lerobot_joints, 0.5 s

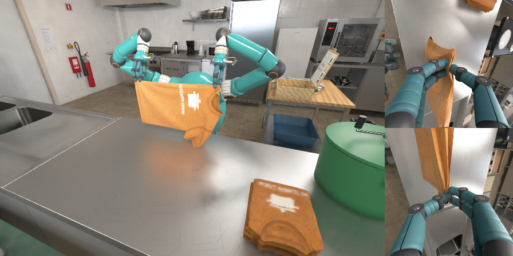R joints 145 83 -60 117 114 -109 71, 389 -210 329, 45 0 -89, 89 1 45, 0, tips 0 -6 143, 12 7 145, -12 9 145. L joints 147 84 -63 117 -66 108 70, 389 214 331, 46 0 -89, 89 0 46, 0, tips 0 9 143, 12 -8 145, -12 -9 145. Torso joints 409. Base. Camera 1237 402 576, -83 -30 -48, -34 94 -1
{"right_j1.pos": 144.8, "right_j2.pos": 83.4, "right_j3.pos": -60.4, "right_j4.pos": 116.6, "right_j5.pos": 114.1, "right_j6.pos": -108.9, "right_j7.pos": 70.9, "right_grip.pos": 0, "right_thumb_x.pos": 0.0, "right_thumb_y.pos": -5.8, "right_thumb_z.pos": 142.7, "right_index_x.pos": 11.5, "right_index_y.pos": 6.8, "right_index_z.pos": 145.0, "right_middle_x.pos": -11.5, "right_middle_y.pos": 8.6, "right_middle_z.pos": 145.4, "left_j1.pos": 147.3, "left_j2.pos": 84.4, "left_j3.pos": -63.4, "left_j4.pos": 116.8, "left_j5.pos": -65.8, "left_j6.pos": 108.1, "left_j7.pos": 70.5, "left_grip.pos": 0, "left_thumb_x.pos": 0.0, "left_thumb_y.pos": 8.8, "left_thumb_z.pos": 143.3, "left_index_x.pos": 11.5, "left_index_y.pos": -8.0, "left_index_z.pos": 144.8, "left_middle_x.pos": -11.5, "left_middle_y.pos": -9.0, "left_middle_z.pos": 145.3, "t1.pos": 408.9, "forward.pos": 0.0, "left.pos": 0.0, "turn_left.pos": 0.0}

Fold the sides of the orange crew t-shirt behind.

{"right_j1.pos": 138.6, "right_j2.pos": 82.4, "right_j3.pos": -65.3, "right_j4.pos": 114.5, "right_j5.pos": 108.7, "right_j6.pos": -103.3, "right_j7.pos": 66.4, "right_grip.pos": 0, "right_thumb_x.pos": 0.0, "right_thumb_y.pos": 10.0, "right_thumb_z.pos": 133.8, "right_index_x.pos": 11.5, "right_index_y.pos": -6.5, "right_index_z.pos": 138.8, "right_middle_x.pos": -11.5, "right_middle_y.pos": -6.5, "right_middle_z.pos": 138.2, "left_j1.pos": 141.3, "left_j2.pos": 83.5, "left_j3.pos": -68.8, "left_j4.pos": 114.6, "left_j5.pos": -70.8, "left_j6.pos": 102.0, "left_j7.pos": 65.9, "left_grip.pos": 0, "left_thumb_x.pos": 0.0, "left_thumb_y.pos": -8.7, "left_thumb_z.pos": 133.7, "left_index_x.pos": 11.5, "left_index_y.pos": 5.0, "left_index_z.pos": 138.9, "left_middle_x.pos": -11.5, "left_middle_y.pos": 4.5, "left_middle_z.pos": 138.6, "t1.pos": 409.1, "forward.pos": 0.0, "left.pos": 0.2, "turn_left.pos": 0.0}
